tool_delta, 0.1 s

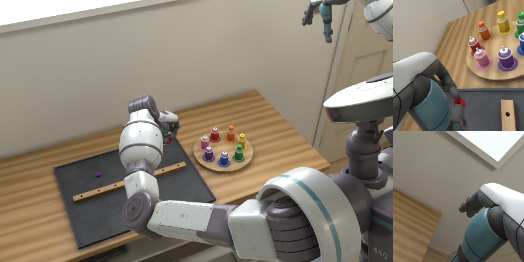R 439 741 1453, 0 100 0, -36 0 93, 119, tips 21 -14 152, 30 130 154, 6 130 155. L -103 1175 1339, 0 100 -1, -55 -1 -83, 4, tips 24 -39 133, 27 -73 136, 9 -55 81. Camera 1272, 0 64 77, 100 -1 0

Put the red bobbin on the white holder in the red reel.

R500500500500500500500t500500500 L527447489500500501496t500496499i501503499m500500500
